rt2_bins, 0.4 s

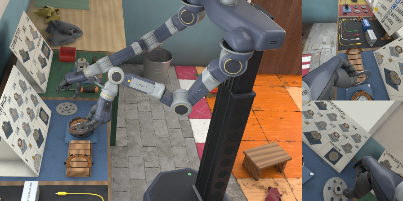R 661 -237 93, 39 -2 -92, 92 -4 40, 47, tips 15 4 124, 15 89 124, 6 44 74, -10 40 66, -21 39 60. L 613 71 156, 51 -33 -79, -3 -93 36, 0, tips 15 -41 124, 23 -53 125, 6 -52 125, -10 -42 56, -22 -42 51. Base. Camera 851 1349 1233, -30 -75 -59, -95 30 10

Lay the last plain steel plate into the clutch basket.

0 128 128 128 128 128 128 129 128 128 128 128 128 128 128 128 128 128 128 128 128 128 128 121 105 130 79 135 152 255 128 128 128 128 128 128 128 128 128 128 128 128 128 128 128 128 128 128
